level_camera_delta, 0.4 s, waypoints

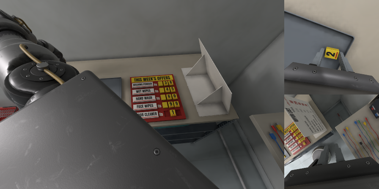R 596 249 152, 3 96 29, 96 6 -28, 20. L -491 697 526, 0 100 -1, -20 1 98, 47. Base. Head 44 58. Camera 720, 0 85 53, 100 0 0

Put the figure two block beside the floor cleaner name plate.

R500500500 L500500500500500500485 B500500500 E499500
